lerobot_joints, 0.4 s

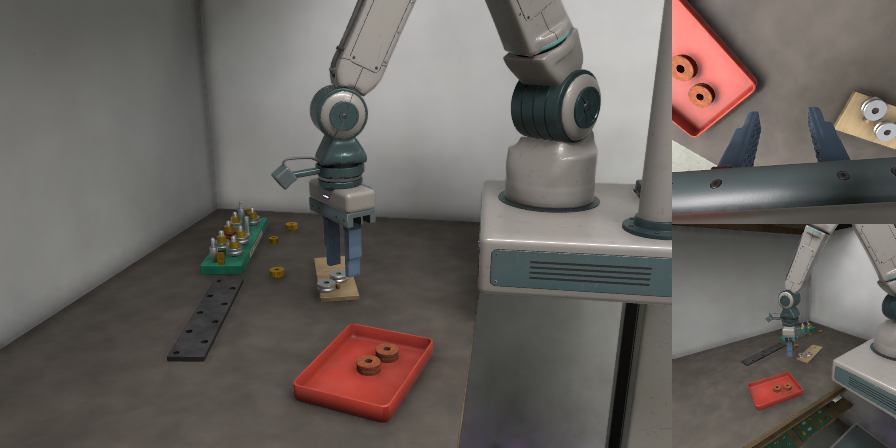R joints -49 28 -13 127 14 26 -19, 368 240 909, 0 0 -100, 69 -72 0, 44. Torso joints 562. Base. Camera 169 1090 1252, 23 -92 -31, -97 -23 -3
{"j1.pos": -49.2, "j2.pos": 27.8, "j3.pos": -13.1, "j4.pos": 127.5, "j5.pos": 13.7, "j6.pos": 26.1, "j7.pos": -18.5, "grip.pos": 40, "t1.pos": 561.6, "forward.pos": 0.0, "left.pos": 0.0, "turn_left.pos": 0.0}

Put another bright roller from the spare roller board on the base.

{"j1.pos": -33.6, "j2.pos": 28.5, "j3.pos": -13.2, "j4.pos": 128.5, "j5.pos": 15.2, "j6.pos": 24.5, "j7.pos": -27.9, "grip.pos": 40, "t1.pos": 561.6, "forward.pos": 0.0, "left.pos": 0.0, "turn_left.pos": 0.0}
